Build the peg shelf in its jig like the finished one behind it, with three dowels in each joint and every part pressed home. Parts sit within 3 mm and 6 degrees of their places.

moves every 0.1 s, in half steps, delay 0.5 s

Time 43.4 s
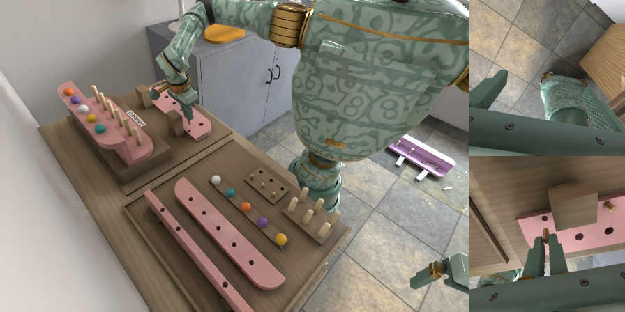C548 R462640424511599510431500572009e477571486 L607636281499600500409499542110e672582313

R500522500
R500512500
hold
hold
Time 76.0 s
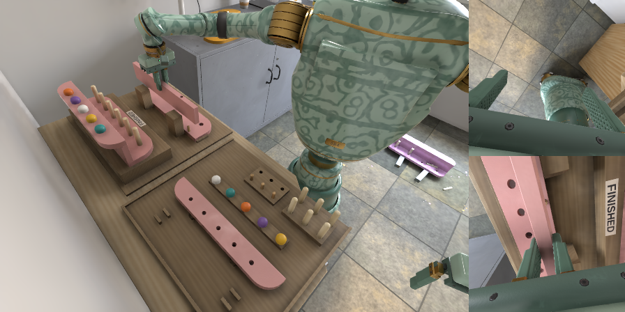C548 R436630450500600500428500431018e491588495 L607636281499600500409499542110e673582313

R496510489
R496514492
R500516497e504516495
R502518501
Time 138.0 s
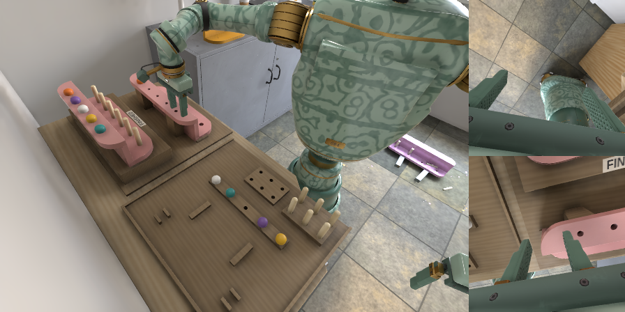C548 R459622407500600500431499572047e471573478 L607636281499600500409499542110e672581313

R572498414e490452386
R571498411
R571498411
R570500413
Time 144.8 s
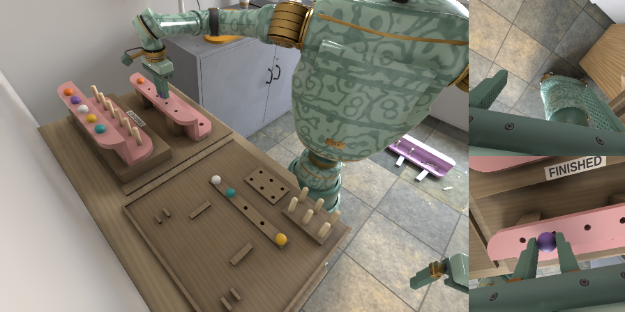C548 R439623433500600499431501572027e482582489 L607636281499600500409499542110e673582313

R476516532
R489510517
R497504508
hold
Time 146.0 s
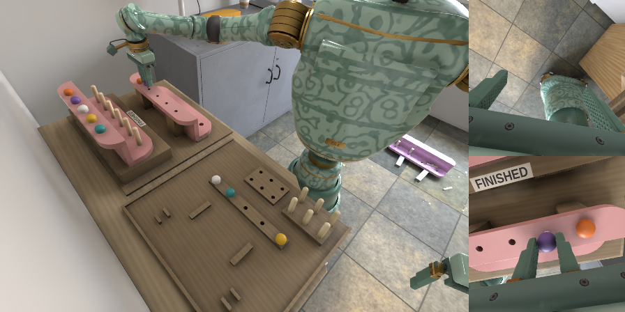C548 R420628456500600500431500572027e483588488 L607636281499600500409499542110e673582313

hold
hold
hold
R502510501
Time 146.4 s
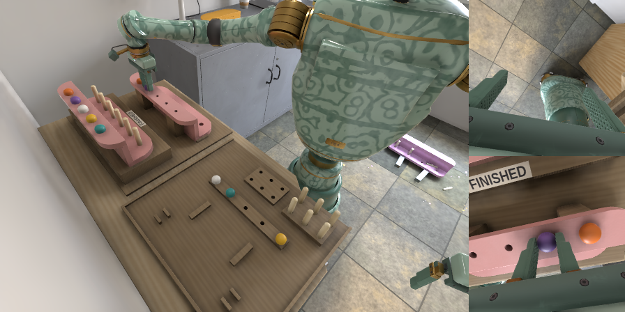C548 R420632456499600500431500572027e484591488 L607636281499600500409499542110e672581313

R502502501500500497512
R502500501
R502494501
R502478501
R502464501500500500508
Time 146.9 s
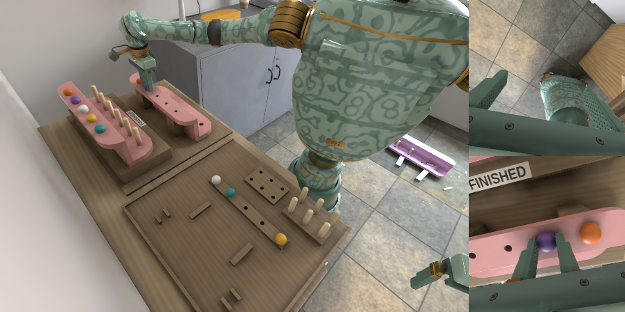C548 R420632456499600500431499572027e484591487 L608636281499600500409499542110e672581313

R501462498e496486502
R506466492
R518476476
R532484459
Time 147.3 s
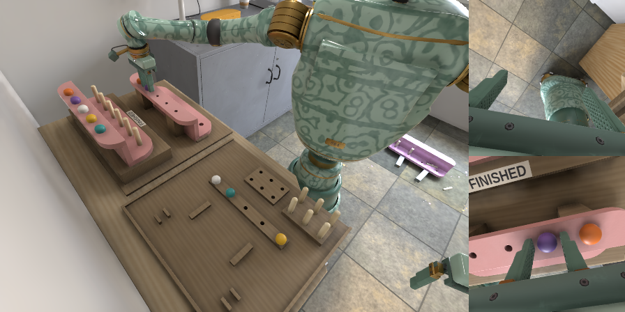C548 R420632456500600500431500572039e484591488 L607636281499600500409499542110e673581313

R548490438e501488506
R559494424e499492502
R564496418e492488497
R564498413e486482492
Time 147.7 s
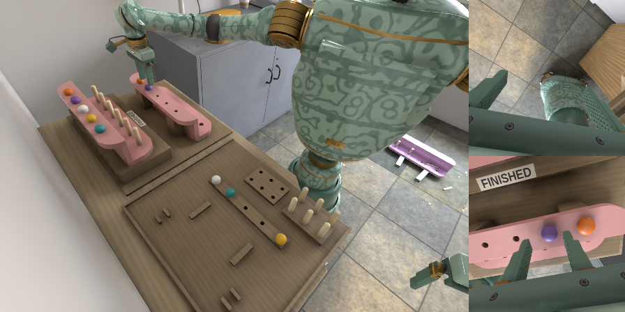C548 R421624455500600500431500572047e483587488 L607636281499600500409499542110e673582313

R566498412e481480488
R568500411e473476476
R567500413e469476471
R566498412e464472462
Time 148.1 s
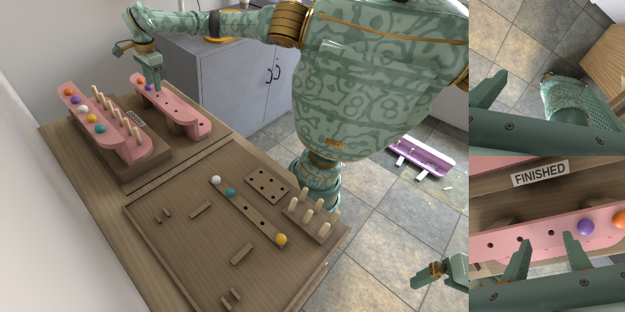C548 R432622440500600500431500572047e483584490 L607636281499600500409499542110e672581313

R566498412e460468454
R566498412e457462444
R566500412
R567500410
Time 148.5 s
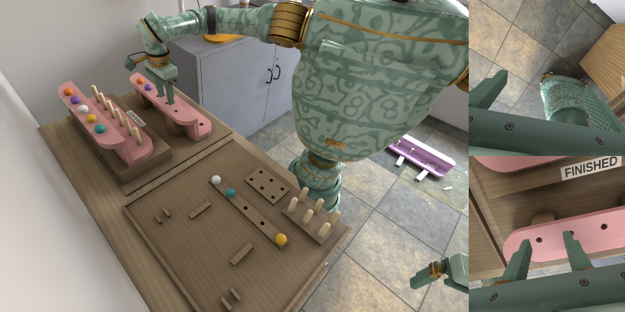C548 R446622422500600500431500572047e479580487 L607636281499600500409499542110e672582313

R566502412
R567508413
R563520415
R559532417e485462392
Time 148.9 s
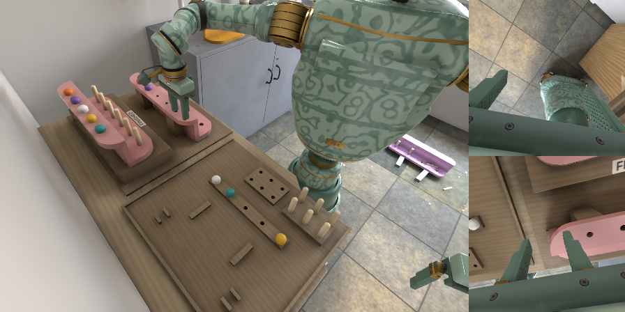C548 R461622403500600501431500572047e470572476 L607636281499600500409499542110e672581313

R555550426e491472394
R546568437497500500500
R531578456
R519576472
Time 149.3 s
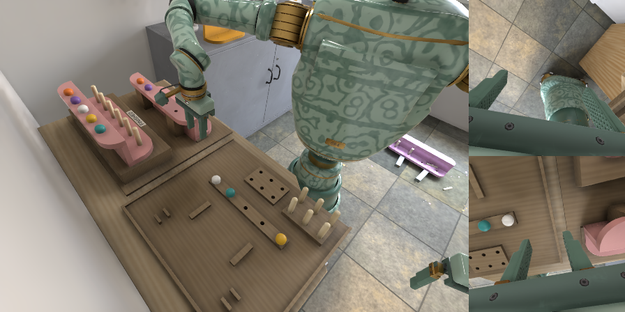C548 R476624384500600501431500572047e462562457 L607636281499600500409499542110e672581313

R508562486
R501542496
R498520499
R498506499
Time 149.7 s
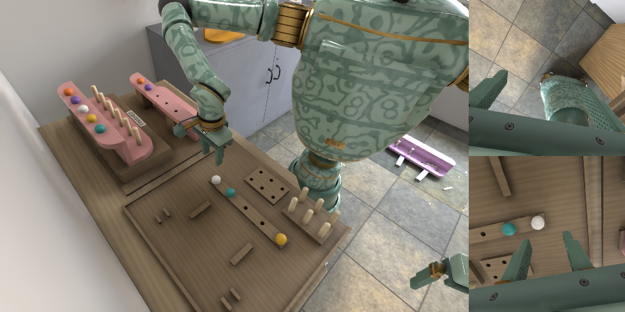C548 R487636369500600501431499572047e459556434 L607636281499600500409499542110e672582313

hold
hold
R502512501
R502526501
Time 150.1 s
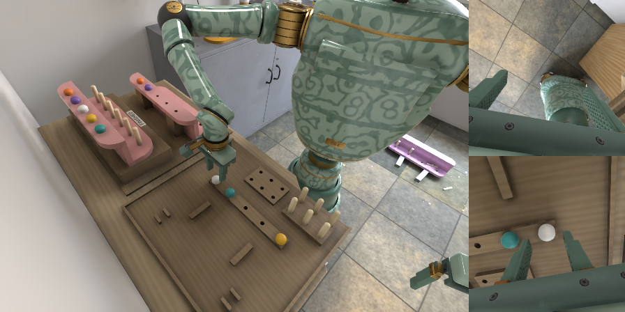C548 R489648367500600500431500572047e460561425 L607636281499600500409499542110e672581313

R500530500
R500526500
R500516500
hold
hold
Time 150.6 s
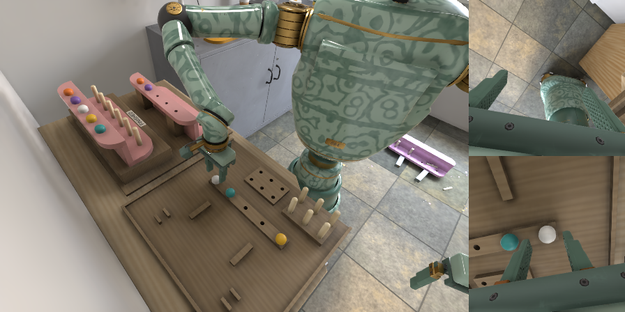C548 R489650366500600500431500572047e460562425 L607636281499600500409499542110e673581313

R500500500500500500460
R500500500500500500460
R500498500500500500460
R500498503500500500490
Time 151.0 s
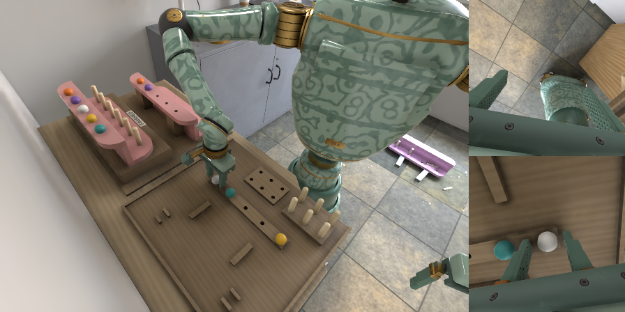C548 R489655366500600500431500572047e460565423 L607636281499600500409499542110e672581313

R500500503500500500490
R500500500500500500490
hold
hold
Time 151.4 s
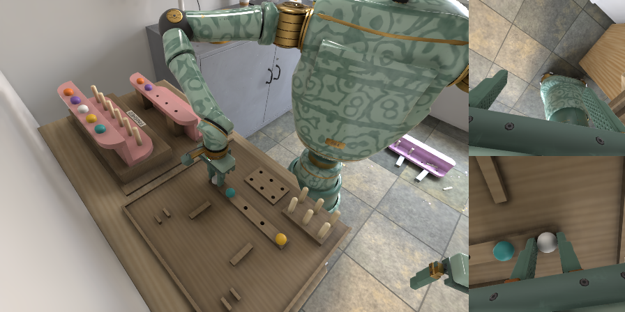C548 R489656366500600500431500572027e460565423 L607636281499600500409499542110e672581313

hold
hold
hold
hold
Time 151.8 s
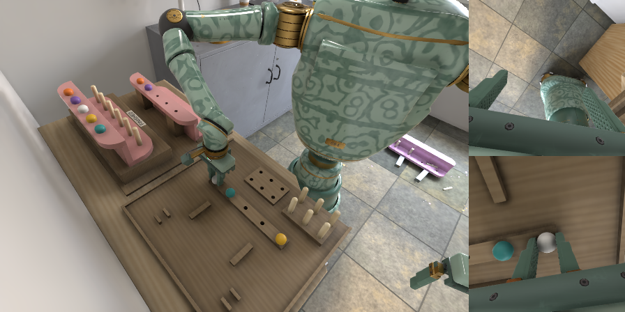C548 R489656366500600500431500572027e460565423 L607636281499600500409499542110e672581313

R502480501
R500458503
R497436508
R493422512
R483414525
R471412541
R460424558
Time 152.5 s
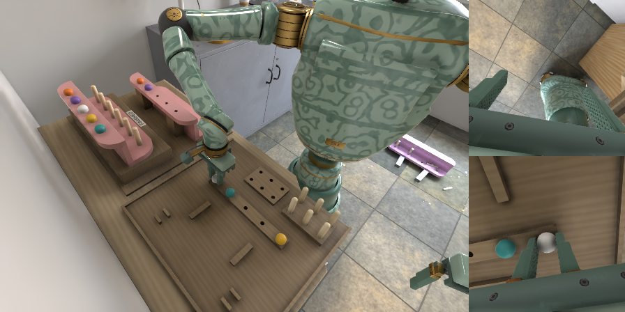C548 R489653366500600500431500572027e460564424 L607636281499600500409499542110e672582313

R453442570
R444460578
R441474583
R440488585
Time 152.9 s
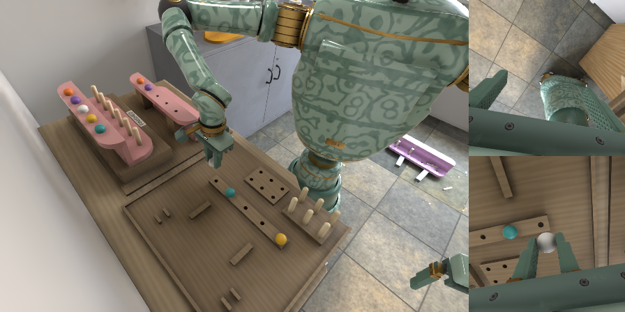C548 R486636370500600499431501572027e459558432 L607636281499600500409499542110e672581313

R438496586
R437500588e542550580
R436500589e545552570
R437502588e545546560
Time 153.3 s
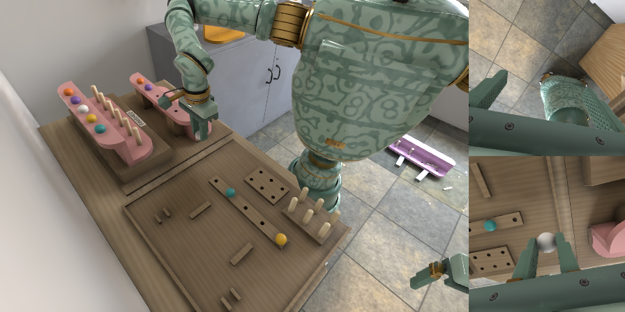C548 R475624385501600499431501572027e461561455 L607636281499600500409499542110e673582313

R438502586e542536550
R437502588e539532541
R437502588e534526531
R437504588e530524526
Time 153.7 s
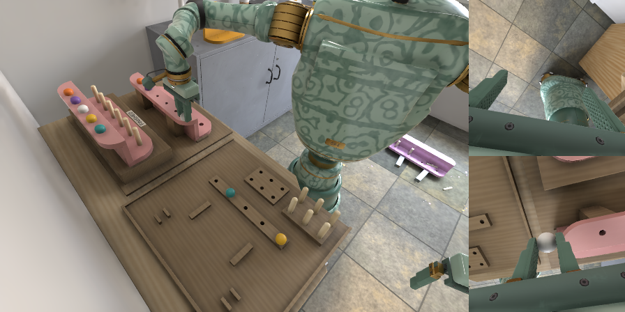C548 R461623404501600499431501572027e469571474 L607636281499600500409499542110e673582313

R438506586e525522520
R444508578e519520512
R453510567e514520505
R464514550
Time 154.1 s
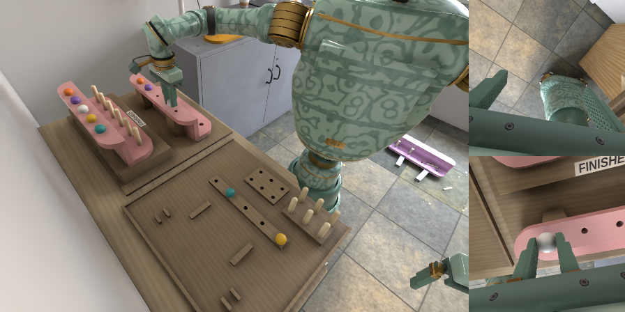C548 R447623422501600499431501572027e478580486 L607636281499600500409499542110e673581313

R478514531
R489510517
hold
hold
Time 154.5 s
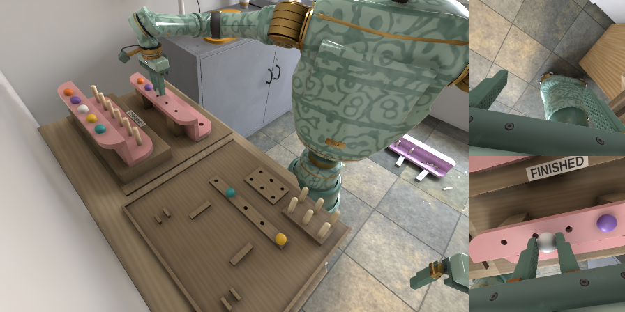C548 R435624439500600499431501572027e484585490 L607636281499600500409499542110e673582313

hold
R500512500
R500522500
R500524500
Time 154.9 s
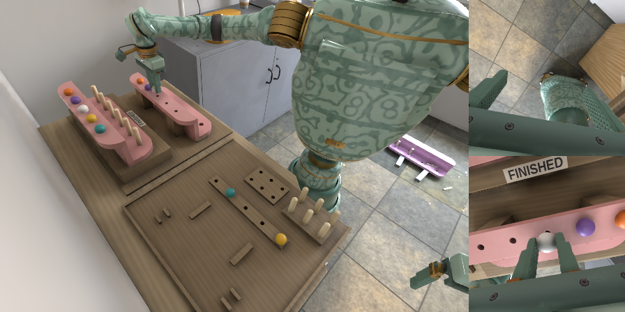C548 R430627445500600500431500572027e485588490 L607636281499600500409499542110e673581313

R500522500
R500522500e505518496
R500520500e505518496
R502520501
hold
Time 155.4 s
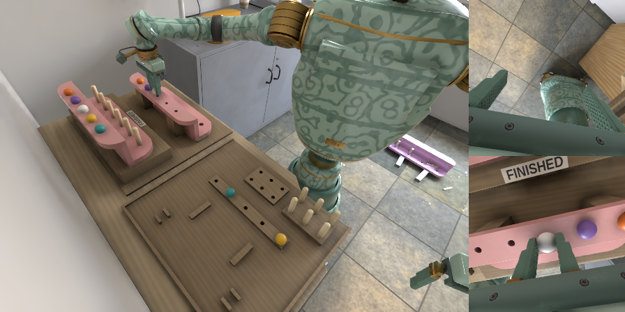C548 R430629445500600500431500572027e486589490 L607636281499600500409499542110e672581313

hold
R503510502
R503502502500500497512
R502502501
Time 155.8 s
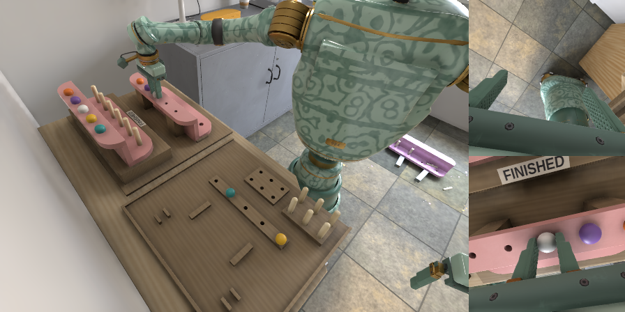C548 R430632445499600500431499572027e486591490 L608636281499600500409499542110e672582313

R500496500
R502478501
R500462500500500500508e494486501
R502460497e493484499
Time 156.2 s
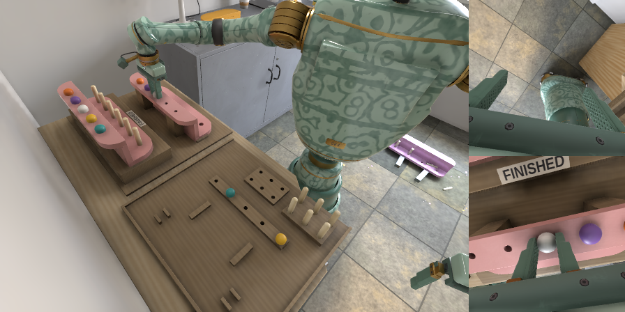C548 R430633445499600500431499572027e486591490 L607636281499600500409499542110e672582313

R506468492
R520478477
R535484458
R549490439e491484498
